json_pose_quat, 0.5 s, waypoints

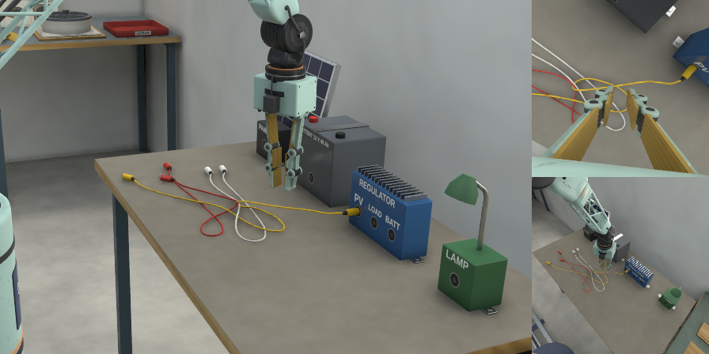R 766 159 908, 1 -1 -100, 48 -88 1, 28. Camera -2 -1384 1552, 40 85 -35, 91 -41 3
{"arm": {"position": [0.766, 0.159, 0.908], "rotation": [0.006, 0.969, 0.249, 0.005], "gripper": 0.028}}

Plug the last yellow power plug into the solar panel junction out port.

{"arm": {"position": [0.668, 0.300, 0.903], "rotation": [-0.002, 0.853, 0.522, -0.001]}}
